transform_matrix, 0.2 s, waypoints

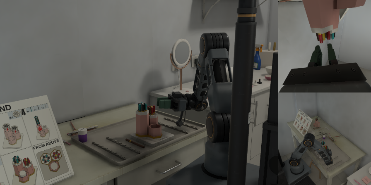R 414 -86 152, 54 84 6, -84 54 -8, 20. Base. Camera -386 956 537, 65 -72 -25, -75 -66 -2
matrix: 0.099 -0.838 0.537 0.414 0.013 0.541 0.841 -0.086 -0.995 -0.076 0.065 0.152; gripper: 0.020
base: 0.000 0.000 0.000

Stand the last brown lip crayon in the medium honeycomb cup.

matrix: 0.159 -0.882 0.444 0.404 -0.096 0.434 0.896 -0.082 -0.983 -0.185 -0.015 0.157
